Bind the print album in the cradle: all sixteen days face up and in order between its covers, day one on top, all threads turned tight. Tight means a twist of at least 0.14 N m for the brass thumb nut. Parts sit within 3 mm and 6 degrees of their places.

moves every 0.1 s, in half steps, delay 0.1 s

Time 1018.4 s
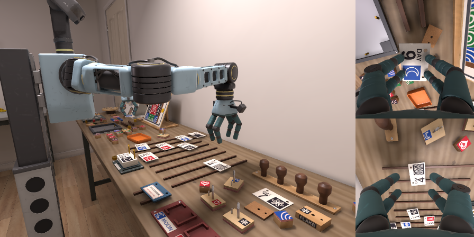C513 R539563425500600500413500450055t519464631i519536631m481536631r481464631e484512372 L421568574500600501596500529038t519527631i519473631m481473631r481527631e344508576

L537498363496488499500
L537498363498490499500
L537498363498490499500
L539496363498488499500e613498505
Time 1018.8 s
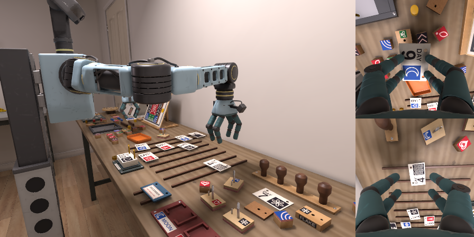C513 R539563425500600500413500450055t519464631i519536631m481536631r481464631e484511372 L428567551500600501594500535038t519527631i519473631m481473631r481527631e355508579

L539496363498488499500
L537498364498488499500
L537498364497490501500
L535498362496490501500
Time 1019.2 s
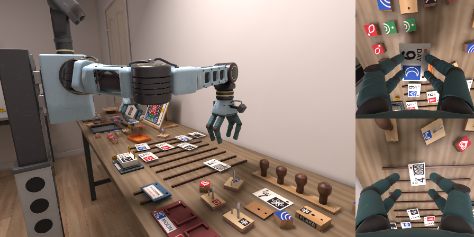C513 R539564425500600500413500450055t519464631i519536631m481536631r481464631e484512372 L435567528500600502591500542038t519527631i519473631m481473631r481527631e376507578

L537496363496490499500
L537496363496488499500
L537496364498488499500e625500421
L533498368498488499500
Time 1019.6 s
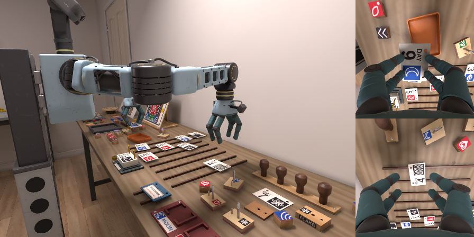C513 R539564425500600500413500450055t519464631i519536631m481536631r481464631e484512372 L443566505499600501588500547038t519527631i519473631m481473631r481527631e399508570

L529498387498490499500
L520498412
L510498448
L502500475
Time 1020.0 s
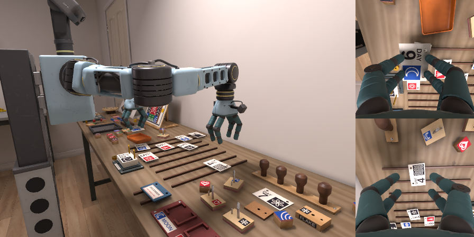C513 R539564425500600500413500450055t519464631i519536631m481536631r481464631e484512372 L448566486499600501585500552038t519527631i519473631m481473631r481527631e416508557

hold
hold
hold
B500499500
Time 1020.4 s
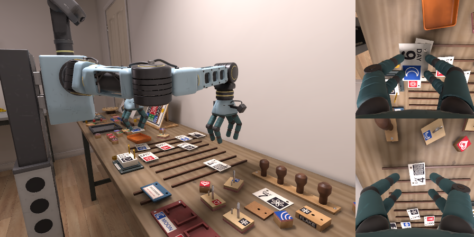C513 R539564425500600500413500450055t519464631i519536631m481536631r481464631e484512372 L448566484499600500585501552038t519527631i519473631m481473631r481527631e418508554

B499493500
B497481500
L499498497 B495467499
B493456499
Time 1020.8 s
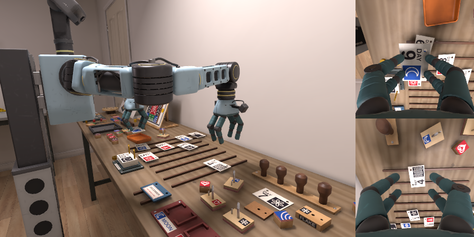C513 R541563422500600500413500450055t519464631i519536631m481536631r481464631e485512369 L450566481500600499585501552038t519527631i519473631m481473631r481527631e420509551

B492450499
B492449499
B492452499
B493459499
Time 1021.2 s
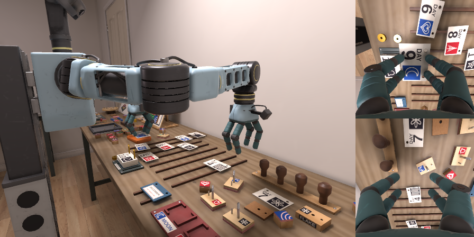C513 R550564400500600501413500451055t519464631i519536631m481536631r481464631e493512350 L459566459499600500586501552038t519527631i519473631m481473631r481527631e428508532

B495470499
B498483499
hold
hold
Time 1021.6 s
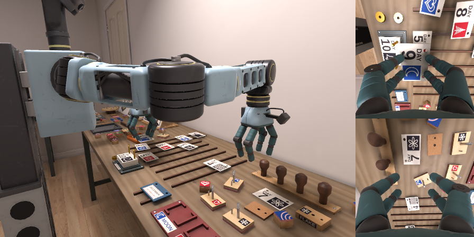C513 R554564389500600501413500451055t519464631i519536631m481536631r481464631e498512337 L463566449499600500586500551038t519527631i519473631m481473631r481527631e433508520

hold
hold
hold
hold
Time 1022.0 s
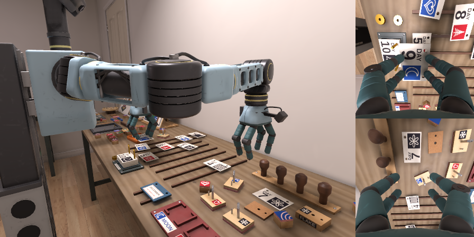C513 R553563390500600500413500451055t519464631i519536631m481536631r481464631e498512337 L463566450499600500586501551038t519527631i519473631m481473631r481527631e433508520

hold
hold
hold
hold
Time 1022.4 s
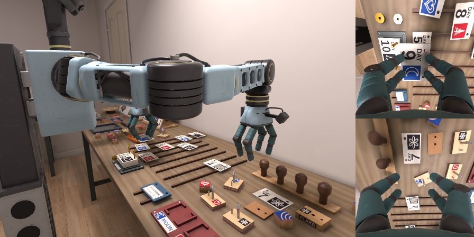C513 R553564390500600500413500451055t519464631i519536631m481536631r481464631e498512337 L463566450499600500586501551038t519527631i519473631m481473631r481527631e433508520

hold
L497510503
L496520505
L495520507
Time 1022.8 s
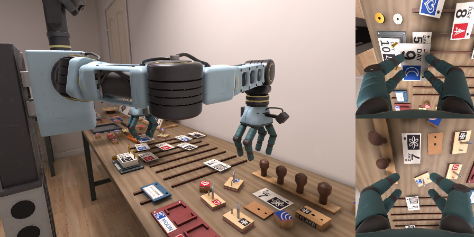C513 R553564390500600500413500451055t519464631i519536631m481536631r481464631e498512337 L463567450499600500586501552038t519527631i519473631m481473631r481527631e433509520

hold
L496502501
hold
hold
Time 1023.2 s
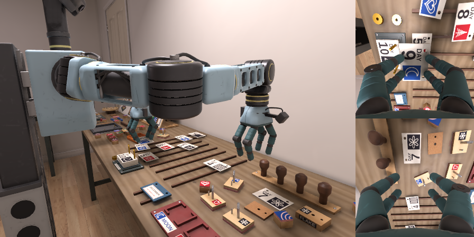C513 R553564390500600500413500451055t519464631i519536631m481536631r481464631e498512337 L463569450499600500586501552038t519527631i519473631m481473631r481527631e433510520

L479502488
L460504475
L439508462500502500500
L432508457
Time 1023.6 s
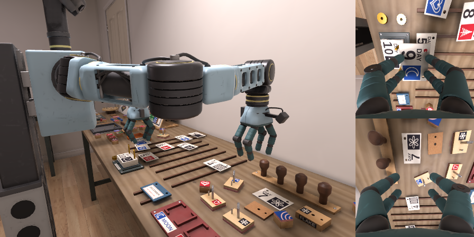C513 R553564390500600500413500451055t519464631i519536631m481536631r481464631e498512337 L459569448500600500586500552038t519527631i519473631m481473631r481527631e433510520

L435508461
L445506468
L464504481
hold
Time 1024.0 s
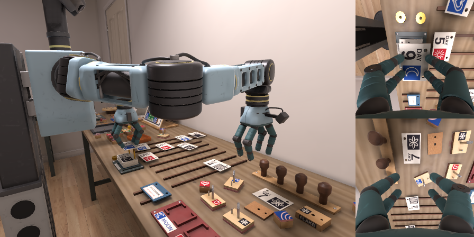C513 R553564390500600500413500451055t519464631i519536631m481536631r481464631e498512337 L449571441500600500586500551038t519527631i519473631m481473631r481527631e436511516

L492500497
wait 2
L497500501
L497504501
L497510501
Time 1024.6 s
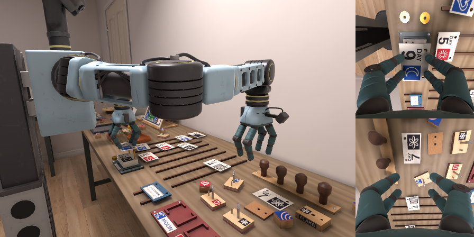C513 R553564390500600500413500451055t519464631i519536631m481536631r481464631e498512337 L447571440499600500586501551038t519527631i519473631m481473631r481527631e436512515

L497512501
L498514499
L498512499
L498512499
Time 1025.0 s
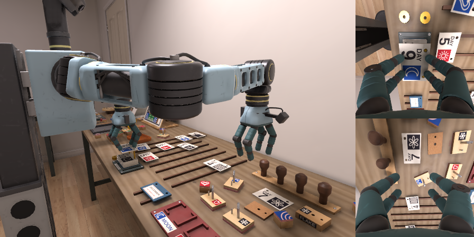C513 R553564390500600500413500451055t519464631i519536631m481536631r481464631e498512337 L447573440499600500586501551038t519527631i519473631m481473631r481527631e436513515

L497508501
L497500501
hold
hold
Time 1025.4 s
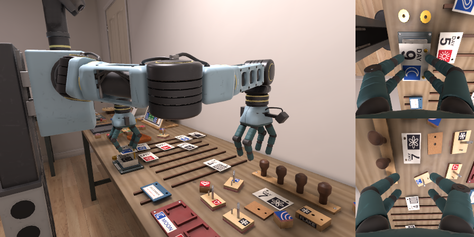C513 R553564390500600500413500451055t519464631i519536631m481536631r481464631e498512337 L447574440499600500586500551038t519527631i519473631m481473631r481527631e436513515

hold
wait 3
L497500503
L495502502500498500500
L495502502500496500500
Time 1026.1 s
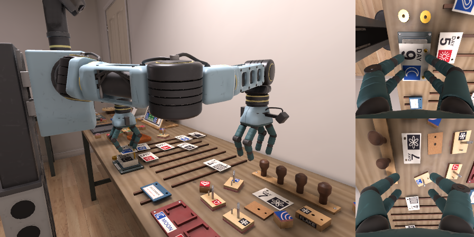C513 R553564390500600500413500451055t519464631i519536631m481536631r481464631e498512337 L447574440499600500586501551038t519527631i519473631m481473631r481527631e436513515

hold
L496500499500502500500
L498500499500508500500
L500500500500510500500
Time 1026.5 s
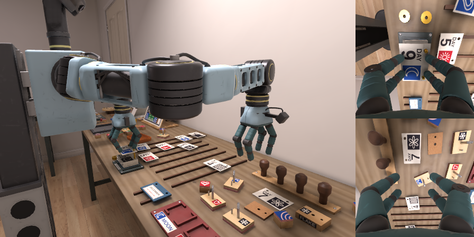C513 R553564390500600500413500451055t519464631i519536631m481536631r481464631e498512337 L447575440499600500586501551038t519527631i519473631m481473631r481527631e436513515

L499498502
L497498501500500500500
L497498501501496498500
L497500501
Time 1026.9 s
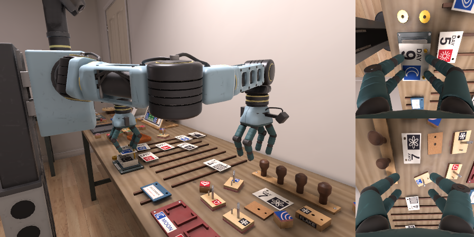C513 R553564390500600500413500451055t519464631i519536631m481536631r481464631e498512337 L447575440499600500587501549038t519527631i519473631m481473631r481527631e436513515

hold
hold
L496502501
L496512501
L496524501
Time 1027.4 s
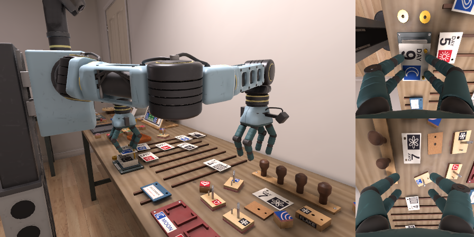C513 R553564390500600500413500451055t519464631i519536631m481536631r481464631e498512337 L447575440500600501587500550038t519527631i519473631m481473631r481527631e436513515

L497532501
L497532501m500509498
L497524501t500498500i500505499m500505499r500495499
L498514499t500504500i500497500m500497500r500503500
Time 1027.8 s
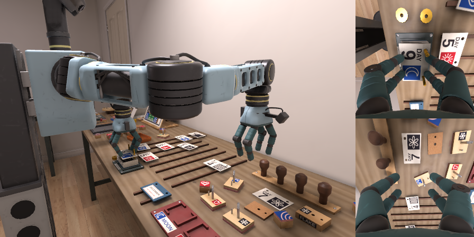C513 R553564390500600500413500451055t519464631i519536631m481536631r481464631e498512337 L447580440499600501587500550038t519527631i519473631m481473631r481527631e436515515

Lt500509500i500492500m500492500r500509500
Lt500510500i500490500m500490500r500510500
Lt500506500i500493500m500492500
Lm500496500r500504500
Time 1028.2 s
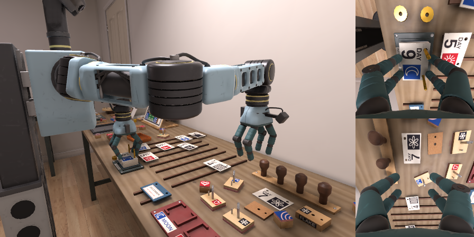C513 R553564390500600500413500451055t519464631i519536631m481536631r481464631e498512337 L447581440499600501587500550050t519534631i519467631m481468631r481533631e436516515

Lm500499500
L497496501
L497476501
L499450504500502500500
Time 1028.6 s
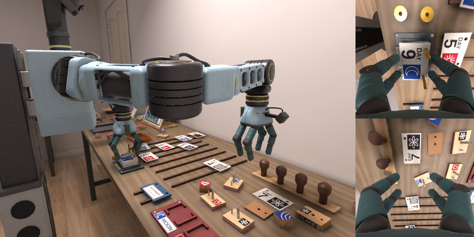C513 R553564390500600500413500451055t519464631i519536631m481536631r481464631e498512337 L447581440499600500587500550055t519536631i519464631m481464631r481536631e436516515

L509428518500514500500
L522422533500532500500t500506500i500494500m500494500r500506500
L542444561500556500500t500518500i500482500m500482500r500518500
L558472582500576500500t500519500i500481500m500481500r500519500
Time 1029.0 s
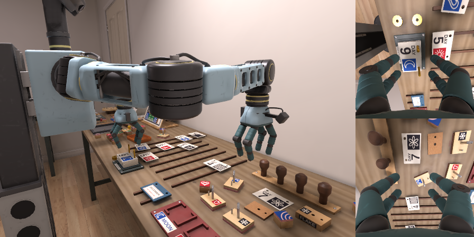C513 R553564390500600500413500451055t519464631i519536631m481536631r481464631e498512337 L450569444500600500592500540060t519538631i519462631m481462631r481538631e435511517

L570496596500590500500t500514500
L573504600500594500500r500507500
L575506600500596500500
L573504600501596498500
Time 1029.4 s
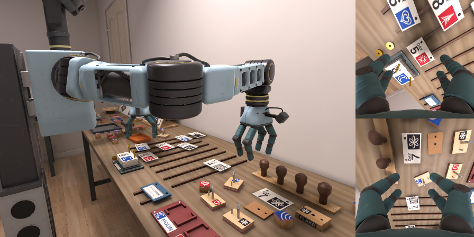C513 R553564390500600500413500451055t519464631i519536631m481536631r481464631e498512337 L462568460499600500599501488094t519555631i519446631m481445631r481555631e427509526

L573504602501596498500
L571510599501592498500
L566532591501584498500
L554554576501570498500
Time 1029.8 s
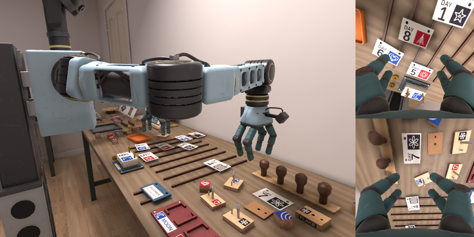C513 R553564390500600500413500451055t519464631i519536631m481536631r481464631e498512337 L475569477499600500577501437094t519556631i519445631m481445631r481556631e422509531

L533564550503546499500
L516558527503524497500
L504540508
hold
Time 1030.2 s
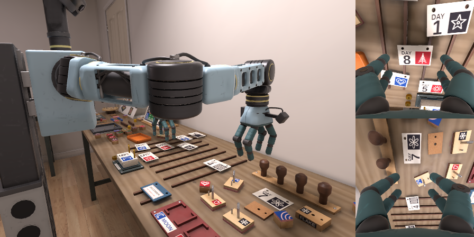C513 R554564390500600500413500451055t519464631i519536631m481536631r481464631e498512337 L481579485499600501558501419094t519556631i519445631m481445631r481556631e421513531

hold
hold
L496500501
L496502501
L496518499
